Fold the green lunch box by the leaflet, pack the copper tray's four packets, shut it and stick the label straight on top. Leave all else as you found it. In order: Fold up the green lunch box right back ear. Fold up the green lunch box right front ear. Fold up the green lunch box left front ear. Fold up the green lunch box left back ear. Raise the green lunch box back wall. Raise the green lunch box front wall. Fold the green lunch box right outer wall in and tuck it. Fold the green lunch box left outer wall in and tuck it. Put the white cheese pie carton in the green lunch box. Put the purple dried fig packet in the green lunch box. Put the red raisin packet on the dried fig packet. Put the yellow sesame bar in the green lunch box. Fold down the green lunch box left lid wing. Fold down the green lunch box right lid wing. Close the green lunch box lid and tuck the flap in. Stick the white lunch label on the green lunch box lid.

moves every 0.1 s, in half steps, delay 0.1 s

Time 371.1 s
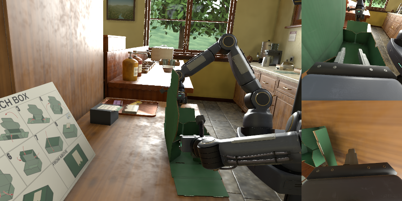C515 R539601520501584445499555584000e599502562 L539588447489524597599500511041e609545356

R501512436471502500500
R502504442480502501500
R502492449483500501500
R501482455480502501530
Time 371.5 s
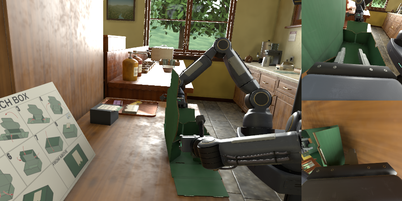C515 R539601508501574433499567574000e595506565 L539588447489524597599500511041e609545356

R495468461471508508500
R490458460464514512540
R490452453461518515540
R491452449466520516540
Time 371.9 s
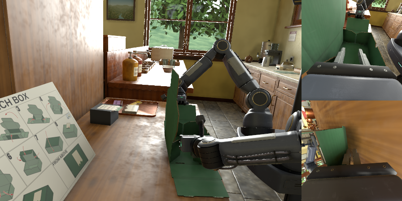C515 R537592501489555417500583555030e598507571 L539588447489524596599500511041e609545356

R497460446486516515539
R501466451507514512500
R504470450525512509500
R504482453538512511500 L501516498501500498500
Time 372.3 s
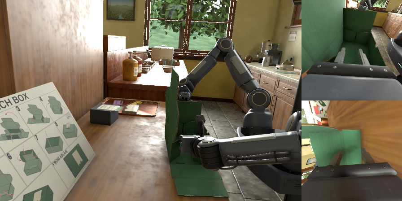C515 R537586492478558421500581559061e602503568 L539588447489524596599500511041e609545356

R503496454547510512500
R504506453551508509500e518456407
R502518456552504508500e509466398
R502528468555502507500e507474387
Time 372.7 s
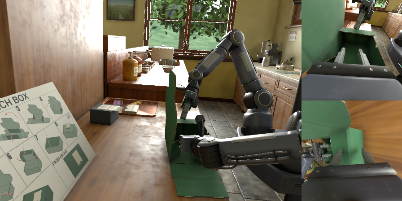C515 R538587483469578446499556583062e607493550 L539588447489524596599499511041e609545356

R500536478559502505500e505482372
R499542490561502502500
R498546499559502500500
R499544502557502501500
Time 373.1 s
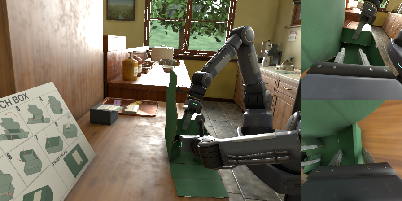C515 R538596479467593487499513599062e608491524 L539588447489524596599499512041e609544356

R498532503539502502500
hold
R498504506506500502500
R498500506
